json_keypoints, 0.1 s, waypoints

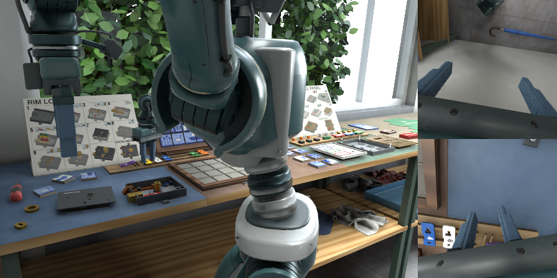R 433 -395 60, 0 1 -100, 36 93 0, 34. L 252 299 319, -1 -1 -100, -64 76 0, 110. Base. Camera -84 737 452, 24 -94 -25, -97 -25 2
{"right": {"points": [433.7, -395.7, 180.3, 423.6, -420.4, 60.2, 443.3, -369.8, 60.4]}, "left": {"points": [252.8, 300.2, 439.2, 209.9, 349.0, 319.2, 293.6, 249.6, 319.1]}, "base": [0.0, 0.0, 0.000]}

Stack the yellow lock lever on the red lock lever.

{"right": {"points": [464.6, -459.6, 177.9, 446.3, -479.5, 57.9, 482.5, -438.9, 58.0]}, "left": {"points": [253.4, 300.4, 438.8, 210.4, 349.3, 318.8, 294.1, 249.9, 318.7]}, "base": [0.2, 0.2, 0.001]}
